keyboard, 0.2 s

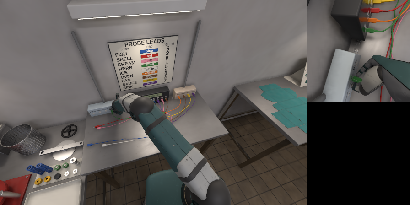R -328 764 603, -81 46 37, 53 83 14, 10, tips 14 30 124, 15 66 125, 6 44 66. Base. Head 0 48. Camera 1661, 0 74 67, 100 0 0

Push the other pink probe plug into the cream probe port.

> d10 r9 s6 i1 q1 z3 thumb 1 -1 0 index 0 1 -1 middle 0 0 1
